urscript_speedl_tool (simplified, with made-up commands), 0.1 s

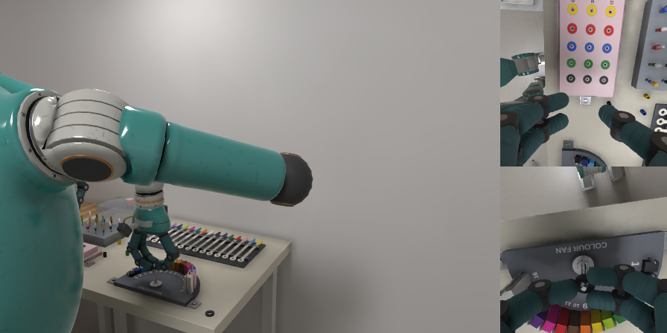R -202 422 792, 3 100 1, -87 2 49, 7, tips 0 -14 129, 12 11 130, -12 9 130. L -439 331 915, -1 100 1, 42 0 91, 29, tips 0 24 146, 12 -22 147, -12 -22 147. Base. Camera 474, 0 23 97, 100 -1 0

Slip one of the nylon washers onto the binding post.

right: speedl(in_tool([0.002, -0.002, 0.075, 0.00, 0.00, 0.00]), a=5)
right: rq_move(255)
right: set_thumb([0.000, -0.010, 0.008])
right: set_index([0.000, 0.000, 0.000])
right: set_middle([0.000, 0.000, 0.000])
left: speedl(in_tool([0.000, 0.000, 0.000, 0.00, 0.00, 0.00]), a=5)
left: rq_move(196)
left: set_thumb([0.000, 0.000, 0.000])
left: set_index([0.000, 0.000, 0.000])
left: set_middle([0.000, 0.000, 0.000])
set_base([0.000, 0.000, 0.00])
